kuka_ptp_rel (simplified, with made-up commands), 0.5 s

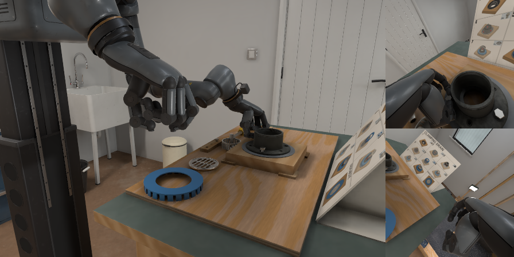R joints 80 86 -98 123 -131 41 -112, 482 -203 204, 1 0 -100, 99 16 1, 9, tips 17 29 107, 25 64 109, 6 44 75, -13 40 67. L joints -2 16 -22 97 -23 -75 96, 532 278 61, 24 -13 -96, -45 -89 1, 1, tips 16 -32 107, 25 -56 109, 6 -44 68, -13 -41 61. Torso joints 858. Base. Camera 690 -535 319, -41 87 -27, 91 42 0

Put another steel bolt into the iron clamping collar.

R: GRIP(8.9)
L: PTP_REL {A1 0.04, A2 -0.02, A3 0.01, A4 -0.39, A5 -0.03, A6 0.31, A7 0.13}
L: GRIP(0.0)
